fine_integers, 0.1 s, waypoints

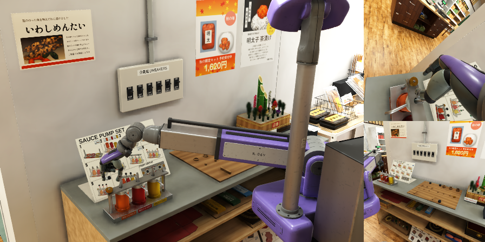R 438 681 184, -1 0 -100, 46 89 0, 21, tips 15 19 122, 15 76 123, 6 35 85, -8 31 78, -18 32 70. Base. Camera -859 898 925, 86 -35 -36, -38 -92 0
43774,68055,18409,-7363,-30460,-13,2102,1484,1948,12178,1524,7599,12302,620,3501,8541,-829,3109,7754,-1813,3197,6950,0,0,0

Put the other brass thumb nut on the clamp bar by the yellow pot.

46290,61866,21594,-8839,-30072,-46,2070,1505,1964,12177,1510,7598,12298,609,3671,8669,-830,3138,7713,-1785,3224,7013,-15,28,2
